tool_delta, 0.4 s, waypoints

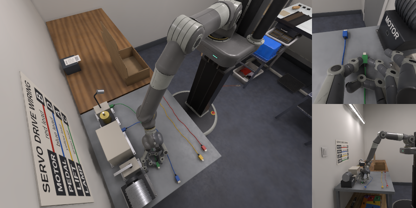R 19 844 168, 21 71 -67, -95 0 -30, 11, tips 0 -15 175, 30 66 178, 0 20 177, -30 -25 119. Camera 1669, 1 84 54, 100 -1 0

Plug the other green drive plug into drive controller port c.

R510505439473500522489t500517492i500500500m500480493r500500500
